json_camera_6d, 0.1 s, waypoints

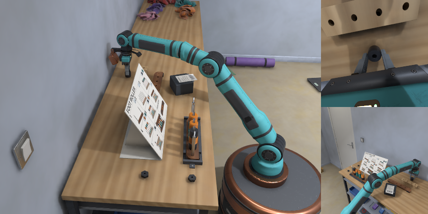R -211 -228 1918, 0 82 58, -7 58 -81, 38. Base. Camera 1824, 0 -81 -58
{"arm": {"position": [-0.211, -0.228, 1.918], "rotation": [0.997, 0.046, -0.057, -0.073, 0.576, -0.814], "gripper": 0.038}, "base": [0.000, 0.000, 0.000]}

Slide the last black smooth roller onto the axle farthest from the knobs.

{"arm": {"position": [-0.193, -0.246, 1.866], "rotation": [0.997, 0.042, -0.058, -0.072, 0.581, -0.811], "gripper": 0.000}, "base": [0.000, -0.001, 0.000]}
